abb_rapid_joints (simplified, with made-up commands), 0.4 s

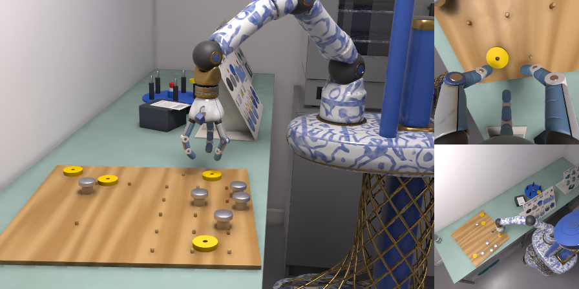R joints -49 44 -4 78 3 59 76, 443 400 71, 0 0 -100, 85 -53 0, 57, tips 0 -36 146, 31 18 147, -32 18 147. Torso joints 583. Base. Camera 261 1699 530, 11 -94 -32, -99 -12 2
MoveAbsJ [-48.7,43.8,-4.0,77.6,3.3,58.9,76.3], v10, fine, tool0;
g_MoveTo 56.9;
Set_thumb [0.0,-36.4,146.3];
Set_index [31.4,18.2,146.8];
Set_middle [-31.8,18.2,146.6];
Set_torso [582.7];
Set_base [0.0,0.0,0.0];

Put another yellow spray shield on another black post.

MoveAbsJ [-50.9,47.2,-3.4,75.5,3.4,57.5,77.9], v100, fine, tool0;
g_MoveTo 57.4;
Set_thumb [0.0,-35.9,146.3];
Set_index [31.5,18.3,146.7];
Set_middle [-31.8,18.3,146.6];
Set_base [0.0,0.1,0.0];
